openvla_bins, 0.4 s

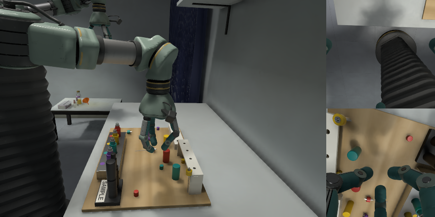R -18 100 542, -4 95 31, -99 -8 14, 25, tips 0 -21 147, 18 10 146, -18 10 146. L -303 -308 963, -4 94 33, 61 29 -74, 142, tips 0 82 147, 71 -41 147, -71 -41 147. Base. Camera 400, 4 -94 -33

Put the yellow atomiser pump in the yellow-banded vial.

173 143 102 129 156 138 46 128 128 128 128 128 128 128 128 128 128 128 128 128 128 128 255 128 128 128 128 128 128 128 128 128 128 128 128
